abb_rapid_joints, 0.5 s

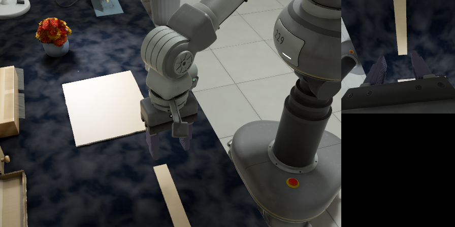R joints -36 72 -17 44 18 66 107, 618 331 845, -1 -1 -100, 99 10 -1, 56. Torso joints 116. Camera 770 831 1403, -22 -71 -67, -96 30 0
MoveAbsJ [-35.6,72.5,-17.4,44.2,18.2,65.8,106.6], vmax, fine, tool0;
g_MoveTo 56.0;
Set_torso [115.8];

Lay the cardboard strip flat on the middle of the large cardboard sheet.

MoveAbsJ [-35.3,75.1,-18.2,40.8,19.2,66.0,112.1], vmax, fine, tool0;
